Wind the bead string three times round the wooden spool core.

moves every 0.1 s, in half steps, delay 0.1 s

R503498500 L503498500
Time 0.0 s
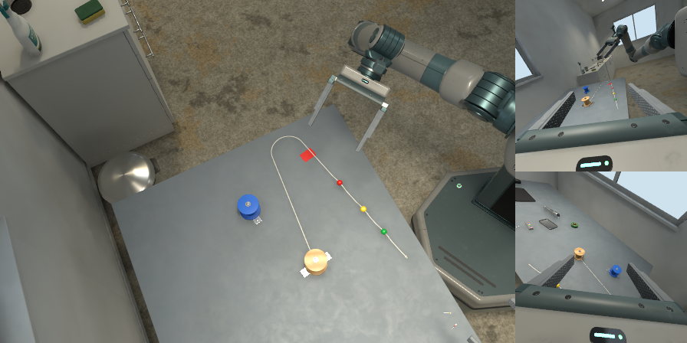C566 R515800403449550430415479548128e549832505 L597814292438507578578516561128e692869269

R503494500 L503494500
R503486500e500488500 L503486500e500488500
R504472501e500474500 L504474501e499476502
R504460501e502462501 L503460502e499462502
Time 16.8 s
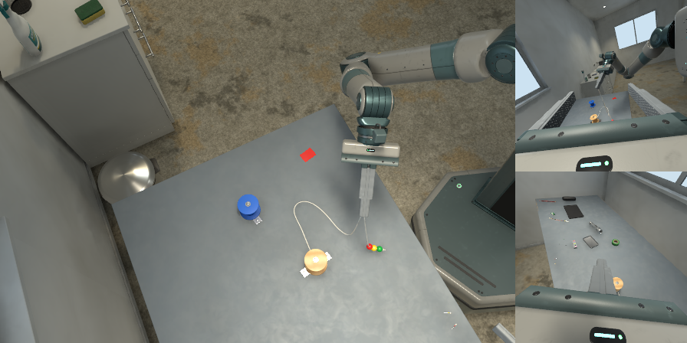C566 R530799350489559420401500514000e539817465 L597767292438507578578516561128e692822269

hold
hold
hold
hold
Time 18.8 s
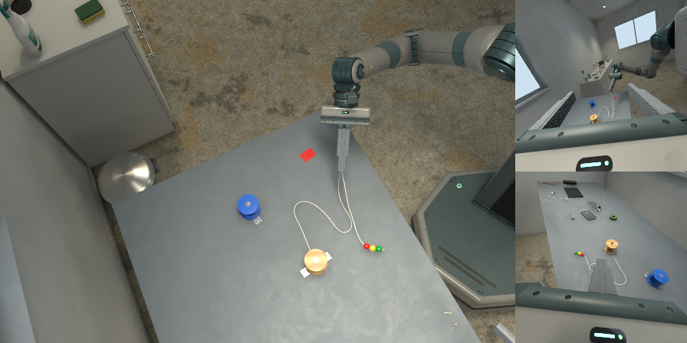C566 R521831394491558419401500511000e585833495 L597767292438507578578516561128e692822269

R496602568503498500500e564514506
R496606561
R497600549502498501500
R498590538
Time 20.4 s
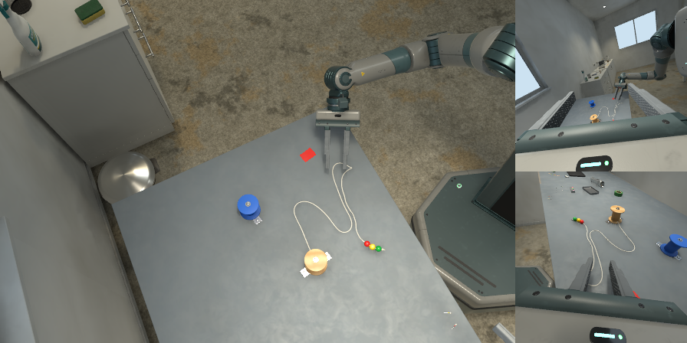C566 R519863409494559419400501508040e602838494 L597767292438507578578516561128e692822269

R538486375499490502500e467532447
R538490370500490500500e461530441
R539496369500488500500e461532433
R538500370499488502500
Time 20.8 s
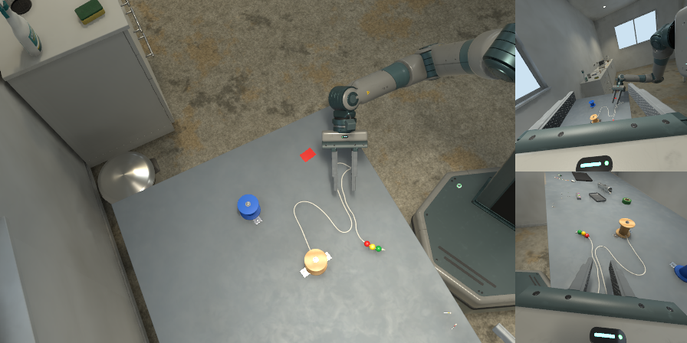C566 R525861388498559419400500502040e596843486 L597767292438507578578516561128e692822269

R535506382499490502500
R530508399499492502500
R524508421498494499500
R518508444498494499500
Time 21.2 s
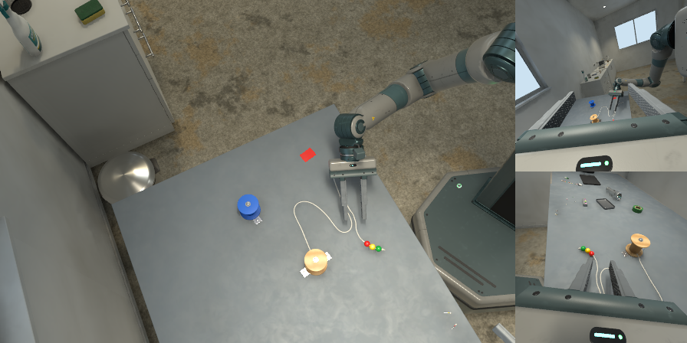C566 R531862367503559419400499496040e591848474 L597767292438507578578516561128e692822269

R510506468
R506502487
hold
hold
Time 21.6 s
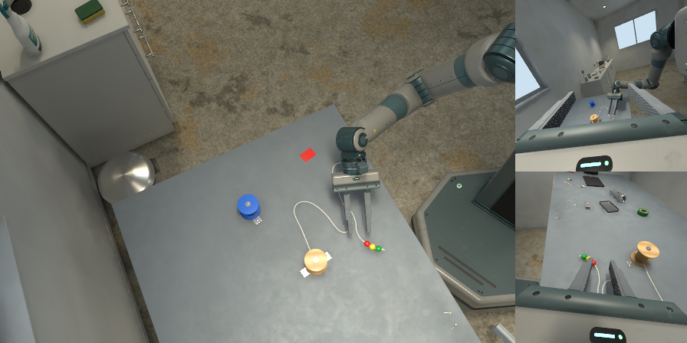C566 R533864359506558419400500493040e589850469 L597767292438507578578516561128e692822269

hold
R503518495500500500488
R505536489e517512483
R507546490
R505540493
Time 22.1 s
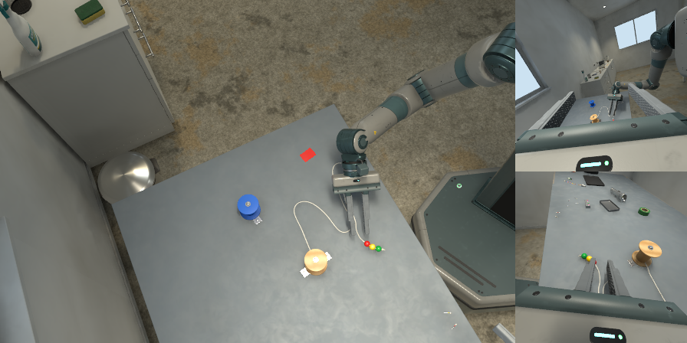C566 R534867359506558419400500493028e590850468 L597767292438507578578516561128e692822269

R504532498
R503524500
hold
hold
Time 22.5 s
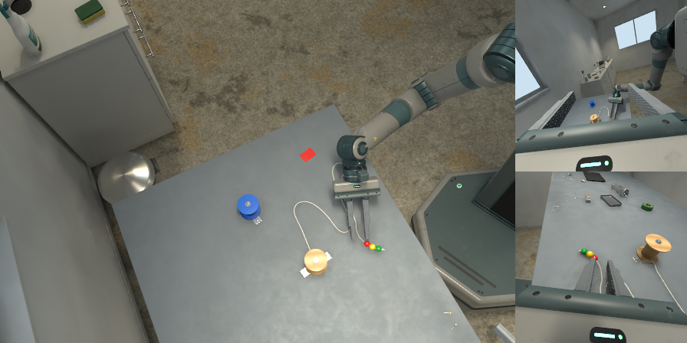C566 R534873357506558419400500493028e593852467 L597767292438507578578516561128e692822269

R502500501
R502500501502500501472
hold
hold
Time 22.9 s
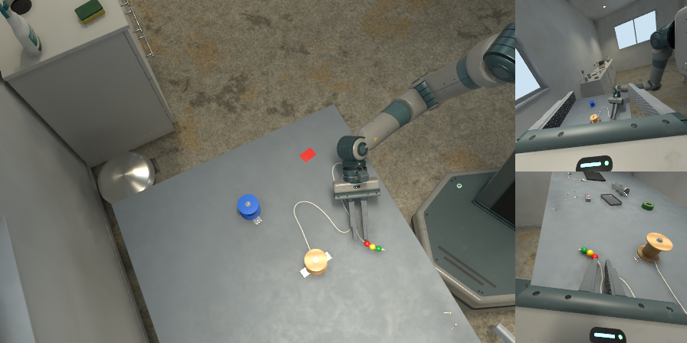C566 R534874358506558419400500493003e593852467 L597767292438507578578516561128e692822269

hold
R500490500
R500474500
R500448500
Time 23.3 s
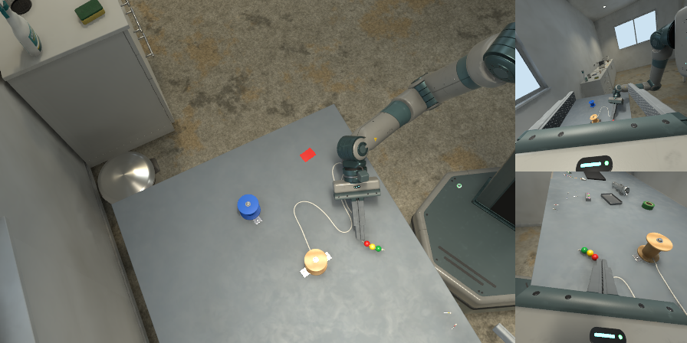C566 R534873358506559419400500493000e593852467 L597767292438507578578516561128e692822269

R502424501e474494499
R502406501
R502398501
R502398501
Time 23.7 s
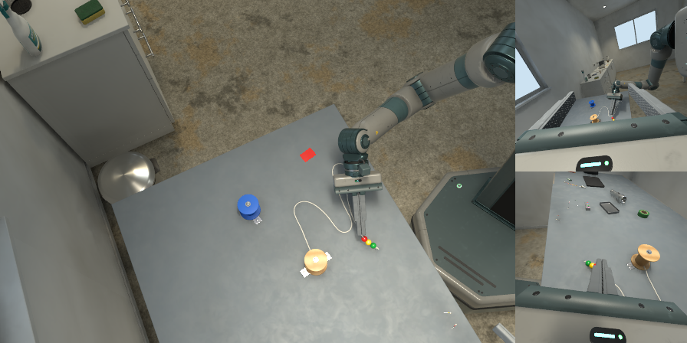C566 R534860358505559419400499493000e589850467 L597767292438507578578516561128e692822269

R503398500
R503416500
R503450500
hold
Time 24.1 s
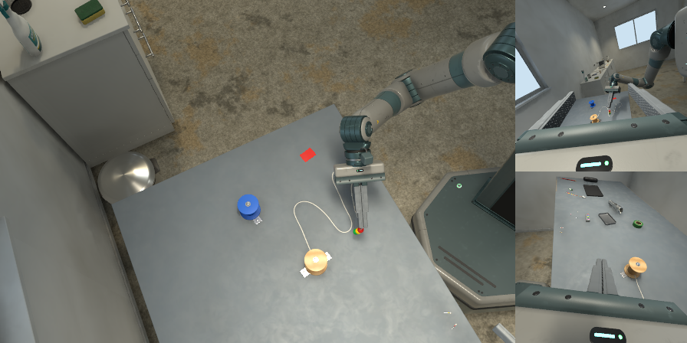C566 R534844357505559419400499493000e579847468 L597767292438507578578516561128e692822269

hold
hold
R502498501
hold
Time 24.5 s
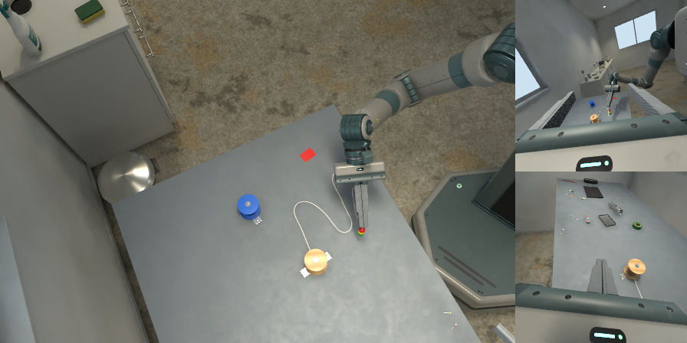C566 R534843357505559419400500493000e578846468 L597767292438507578578516561128e692822269

hold
hold
hold
hold
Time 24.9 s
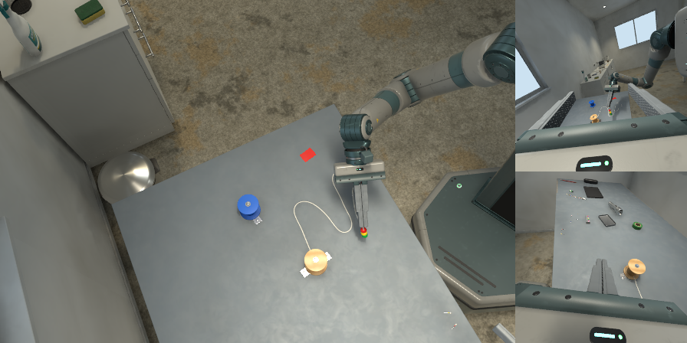C566 R534843357506559419400500493000e578846468 L597767292438507578578516561128e692822269

hold
hold
hold
hold
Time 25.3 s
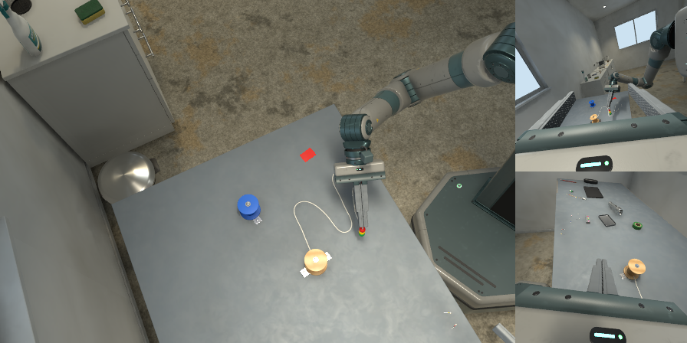C566 R534843357506559419400500493000e578846468 L597767292438507578578516561128e692822269

hold
hold
hold
hold
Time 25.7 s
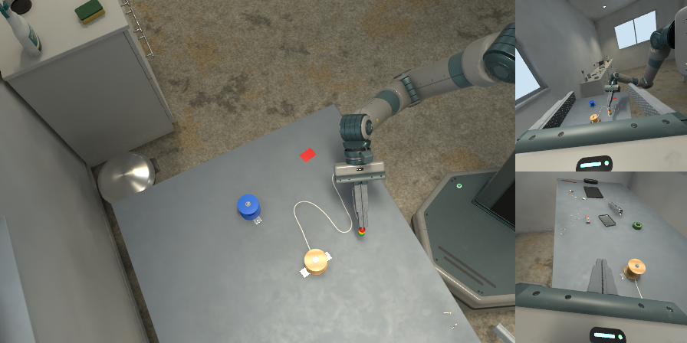C566 R534843357506559419400500493000e578846468 L597767292438507578578516561128e692822269

hold
hold
hold
R502474501e489498492
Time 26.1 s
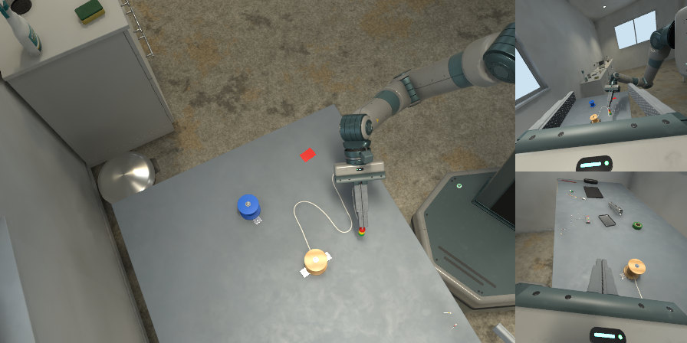C566 R534843357506559419400500493000e578846468 L597767292438507578578516561128e692822269

R502446501497500500500e471492489
R502408501497498500500e446480486
R502384501496498499500
R502366501496496499500
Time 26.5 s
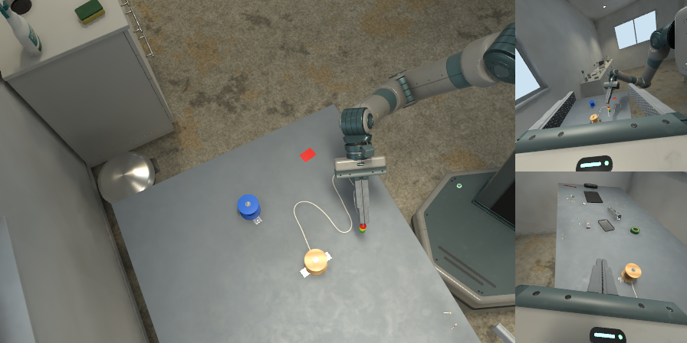C566 R534833357506558419400500493000e574845466 L597767292438507578578516561128e692822269

R504362501
R506360499496496499500
R506360499496496499500e397434469
R506360499496496499500e399426465
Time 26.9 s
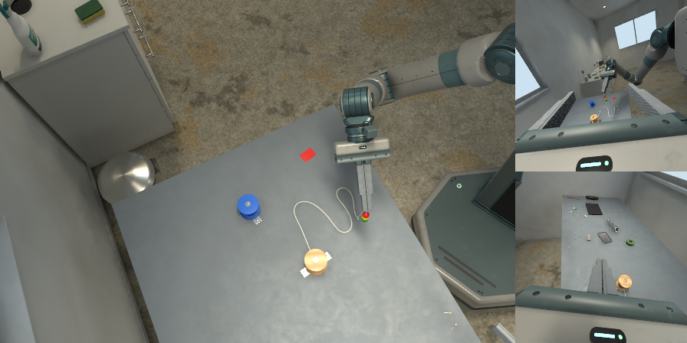C566 R534809357507556418400500491000e557836464 L597767292438507578578516561128e692822269

R507360497496496499500
R508360496496496499500
R508362496496496499500
R508362496496496499500
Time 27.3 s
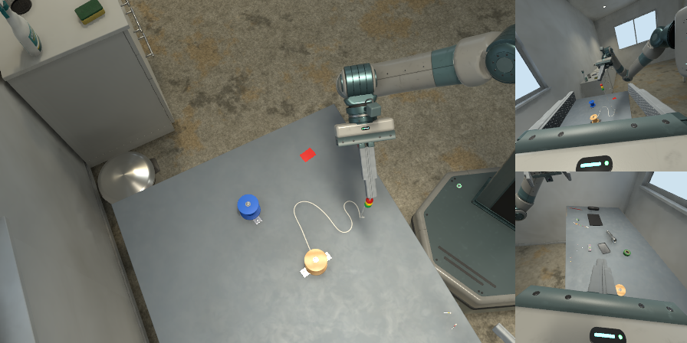C566 R535784357509555417401500489000e539821458 L597767292438507578578516561128e692822269

R509360494496496499500e421394466
R509360494494496498500e431392463
R510360493494496498500e439390459
R511360491496496499500e444388458
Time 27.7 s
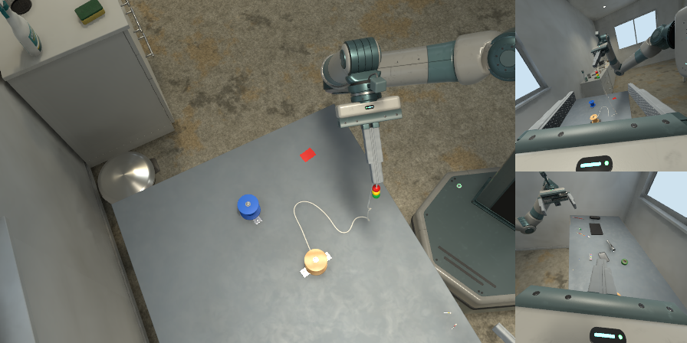C566 R536760356511553416401500487000e525801453 L597767292438507578578516561128e692822269

R513360492496496499500e452388451
R513360489494496501500e459390444
R514360488493496500500e467392440
R513362485e473392431
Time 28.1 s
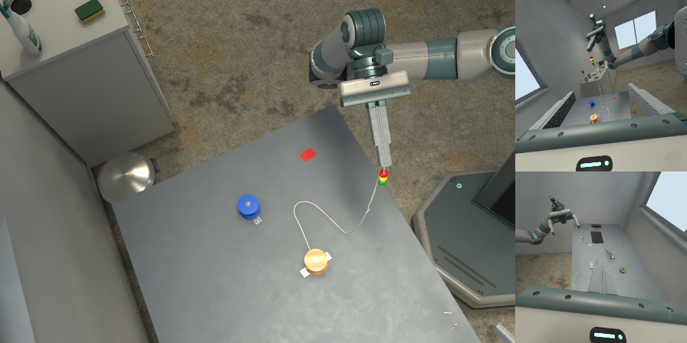C566 R537735354514551415401500484000e515780445 L597767292438507578578516561128e692822269

R516362482496496499500e479388446
R516360482496496499500e487380456
R517360480493496500500
R516362477e501386450
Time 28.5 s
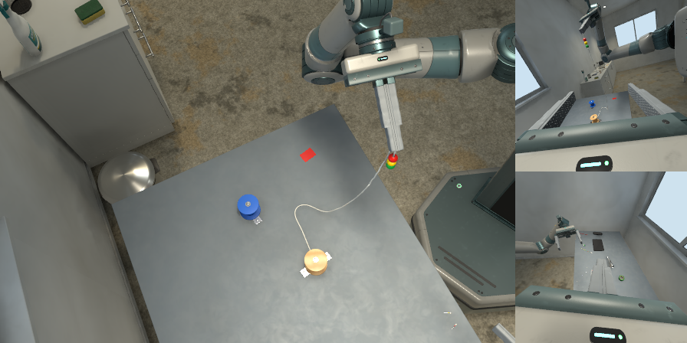C566 R539711351516549415402501482000e511759435 L597767292438507578578516561128e692822269

R515364472494498501500e508386454
R515366464496498499500
R516366460494498498500e521388453
R514370453493498500500e526392453
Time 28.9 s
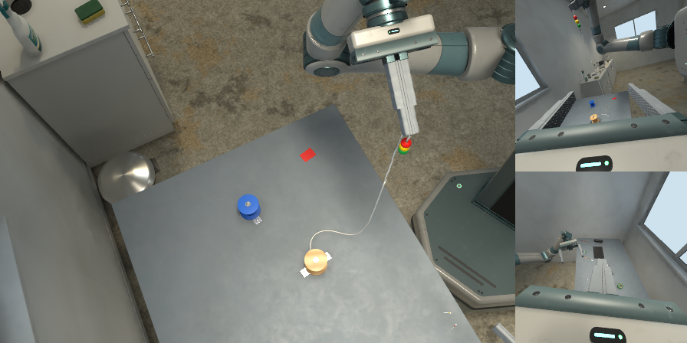C566 R541688345518547414402501480000e512738427 L597767292438507578578516561128e692822269

R509374445493498500500e533396447
R503382431494498501500
R494396415494498501500
R479420399494498501500
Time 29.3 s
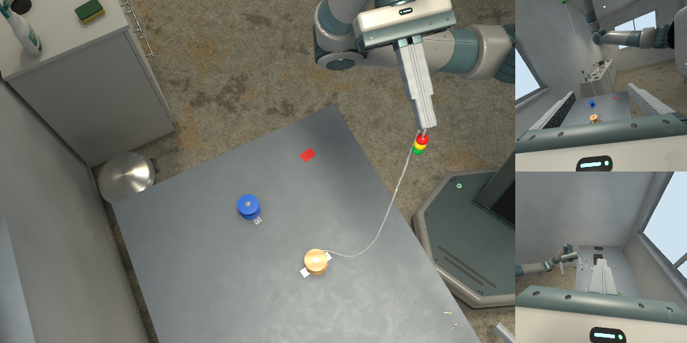C566 R542666335520545413403500478000e518718417 L597767292438507578578516561128e692822269

R464446388493500500500
R443476386493508500500
R425498388493516500500
R407514400493524500500
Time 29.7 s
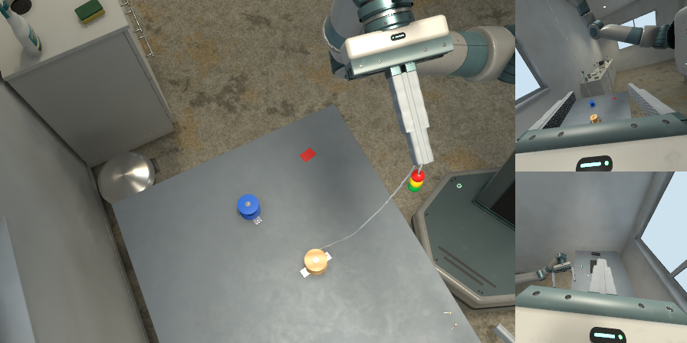C566 R535657316520543412402500478000e525708404 L597767291438507578578516561128e692822269

R393520412493530500500
R378524430493534500500
R371526447494536501500
R363528469494538501500
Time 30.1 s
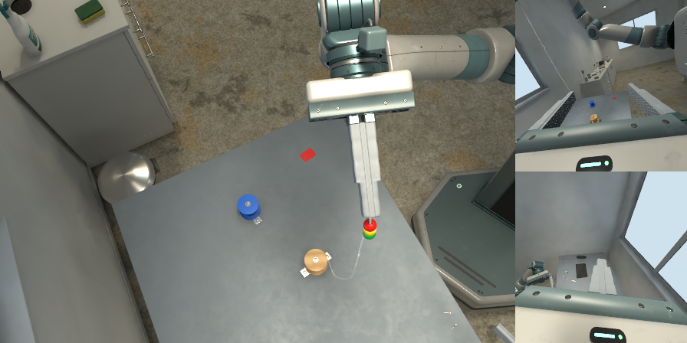C566 R516660300504540409400500495000e526708398 L597767291438507578578516561128e692822269

R359528488494538501500
R357528511496536499500
R360528531497534500500
R369528554497532500500
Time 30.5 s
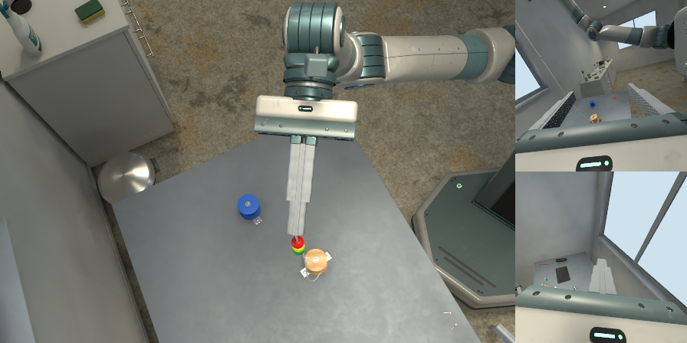C566 R491665298485538409401501517000e525710399 L597767291438507578578516561128e692822269

R377528570499530502500
R391528587499528502500
R407526600499524502500e473534555
R423526615500522500500
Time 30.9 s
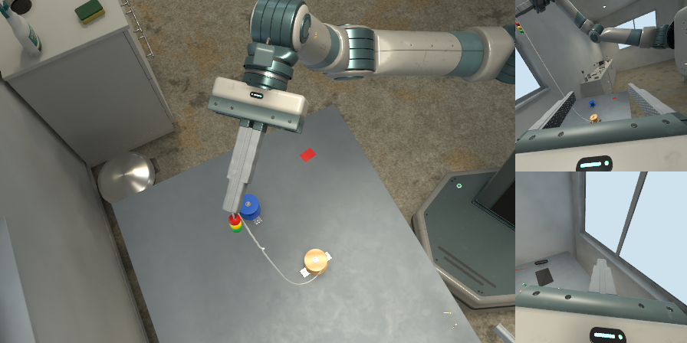C566 R470670311469537413406500534000e522713407 L597767292438507578578516561128e692822269

R442524623500518500500
R462522630500514500500
R479522633503510500500
R501520633503506500500
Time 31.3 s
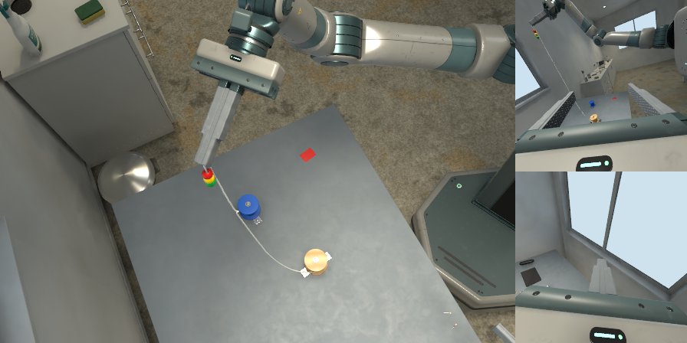C566 R459675332460537416410500544000e517720421 L597767292438507578578516561128e692822269

R519518632504504498500
R542518628504500498500
R558516622504496498500
R577516613504490498500
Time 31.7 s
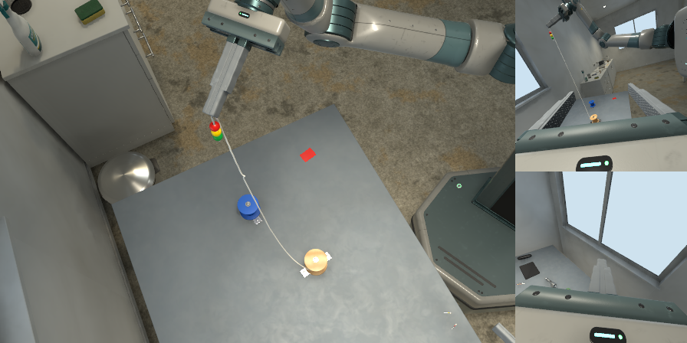C566 R462679356458539418411500546000e515727438 L597767292438507578578516561128e692822269

R590516601504488498500
R594516582504486498500
R591514562504484498500
R577510540504484498500
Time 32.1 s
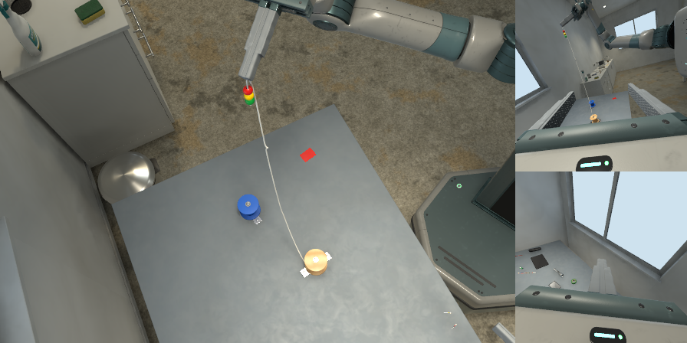C566 R476682373463540416409500540000e516733454 L597767292438507578578516561128e692822269

R561506524504486498500
R539502511
R521500505
hold
